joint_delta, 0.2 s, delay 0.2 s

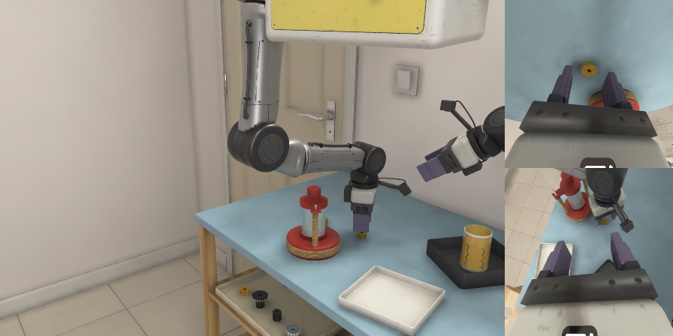R joints 15 34 -60 112 73 -51 122, 278 -4 239, -17 80 -58, 98 21 0, 66. L joints -12 2 -14 91 -1 -79 130, 295 165 45, 0 0 -100, -90 -43 0, 50. Torso joints 666. Base. Camera -713 -417 598, 68 65 -33, 69 -73 -3

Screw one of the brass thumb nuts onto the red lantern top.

L510495503443498547497500 B500500500
